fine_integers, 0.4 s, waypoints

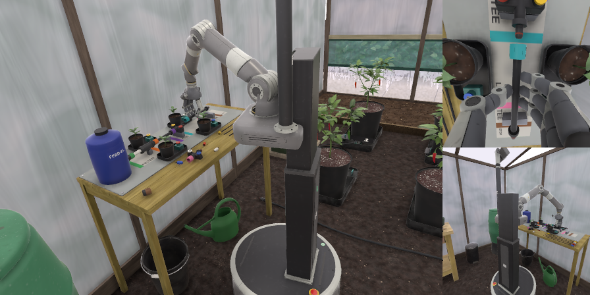R 624 -350 83, 7 -1 -100, 97 -24 7, 10, tips 0 -18 175, 30 15 178, 0 15 178, -30 15 178. Base. Camera -309 1227 794, 39 -79 -47, -92 -39 -11
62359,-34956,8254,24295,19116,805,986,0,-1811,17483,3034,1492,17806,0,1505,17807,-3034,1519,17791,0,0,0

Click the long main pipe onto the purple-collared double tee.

62815,-34692,6188,24192,19041,893,0,0,117,16617,3034,374,17401,0,389,17404,-3034,408,17388,1,0,-4
